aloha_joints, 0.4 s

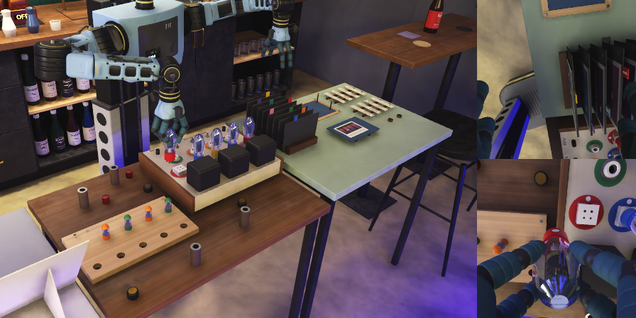R joints 116 67 -117 124 96 -83 -25, 394 -252 229, 1 -1 -100, 18 98 -1, 17, tips 20 -15 129, 19 18 130, -19 17 130, -19 -16 130. L joints 101 90 -85 117 -83 104 6, 372 399 305, 0 0 -100, 93 -37 0, 112, tips 19 66 131, 19 -66 131, -19 -66 131, -19 66 131. Torso joints 731. Base. Camera 1233 -1155 952, -46 71 -54, 81 58 7
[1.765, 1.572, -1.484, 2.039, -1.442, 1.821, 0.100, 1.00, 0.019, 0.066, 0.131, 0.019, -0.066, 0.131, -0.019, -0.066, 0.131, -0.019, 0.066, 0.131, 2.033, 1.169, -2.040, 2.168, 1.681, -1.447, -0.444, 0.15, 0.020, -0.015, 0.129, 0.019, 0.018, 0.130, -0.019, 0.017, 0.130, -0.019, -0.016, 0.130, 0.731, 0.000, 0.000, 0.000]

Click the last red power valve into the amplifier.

[1.763, 1.576, -1.487, 2.044, -1.444, 1.816, 0.100, 1.00, 0.019, 0.066, 0.131, 0.019, -0.066, 0.131, -0.019, -0.066, 0.131, -0.019, 0.066, 0.131, 1.956, 1.000, -2.065, 2.198, 1.643, -1.312, -0.187, 0.02, 0.018, 0.019, 0.105, 0.019, -0.032, 0.082, -0.019, -0.033, 0.081, -0.019, 0.033, 0.083, 0.733, 0.000, 0.000, 0.000]
